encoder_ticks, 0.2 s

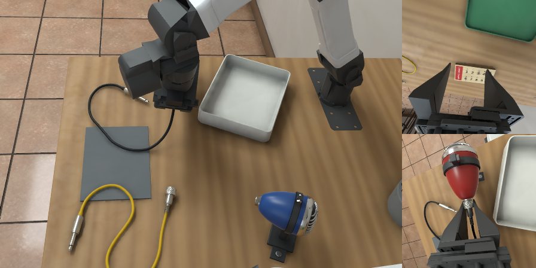R joints 19 30 87 74 117 -59, 412 -297 73, -2 -49 -87, -99 14 -6, 18. L joints 0 26 75 80 89 1, 398 293 112, -2 -2 -100, -1 100 -2, 75. Camera 493 394 663, -14 -66 -74, -99 11 9
2264,2391,3043,2887,3381,1376,18,2051,2339,2905,2959,3056,2060,75

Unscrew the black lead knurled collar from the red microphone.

2250,2458,2944,2996,3343,1354,14,2051,2339,2905,2959,3056,2060,75
